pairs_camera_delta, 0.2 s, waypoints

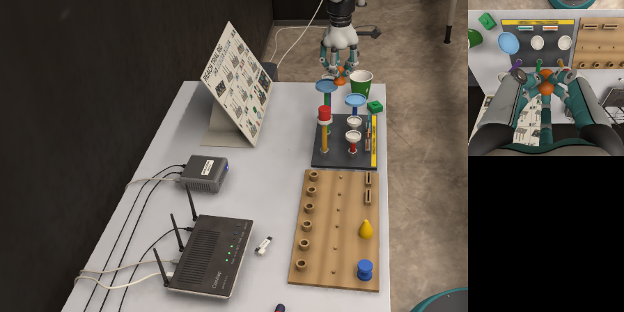R 312 -252 1602, 10 79 60, -91 32 -27, 20, tips 0 -18 145, 18 -6 145, 11 14 145, -10 14 145, -17 -5 144. Base. Camera 1087, -10 -79 -61

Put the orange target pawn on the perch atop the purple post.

position x=-3 y=-35 z=+40 rotation rx=+0.4 ry=+0.0 rz=+0.0 grip=-15 thumb thumb_x=+0 thumb_y=+18 thumb_z=-11 index index_x=-23 index_y=+8 index_z=-15 middle middle_x=-15 middle_y=-21 middle_z=-16 ring ring_x=+15 ring_y=-21 ring_z=-17 little little_x=+23 little_y=+7 little_z=-15 | base forward=+0 left=+0 turn_left=+0.0
